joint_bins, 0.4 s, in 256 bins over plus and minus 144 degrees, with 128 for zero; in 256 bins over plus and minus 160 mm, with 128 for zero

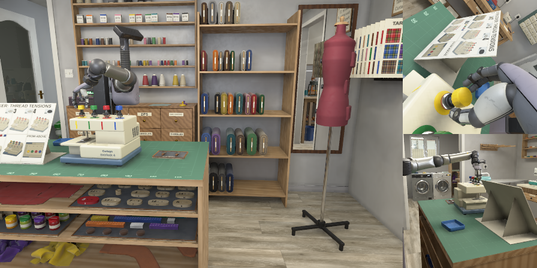R joints 102 54 -108 47 53 -98 82, 74 -685 259, 0 0 -100, -98 20 0, 38, tips 13 14 104, 20 65 105, 5 65 105, -9 34 56. Torso joints 792. Base. Camera 722 -1871 388, -7 98 -21, 100 8 0

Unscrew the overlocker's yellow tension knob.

128 128 128 128 128 128 128 71 128 134 128 128 124 128 128 121 128 128 128 128 128 128 128 128
